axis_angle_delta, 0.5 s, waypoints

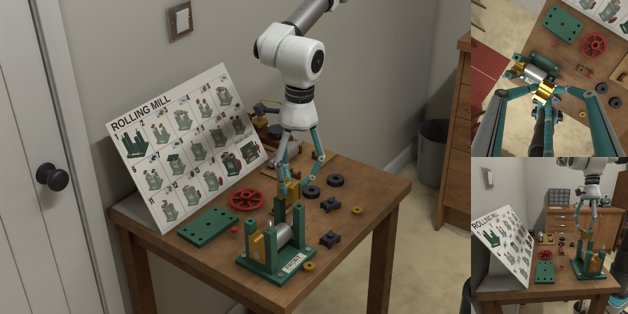R 457 -20 173, 5 9 -99, -38 -92 -11, 28, tips 0 -32 204, 14 5 199, -14 5 199. Base. Camera 198 1083 972, 28 -79 -54, -95 -30 -6

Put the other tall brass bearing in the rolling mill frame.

position: 0.0 0.1 -1.0; rotation: 0.85 -0.36 -0.38 0.3; gripper: 1.3; thumb: 0.0 1.2 -0.2; index: 0.0 -0.6 -0.1; middle: 0.0 -0.8 -0.1
base: 0.0 0.0 0.0
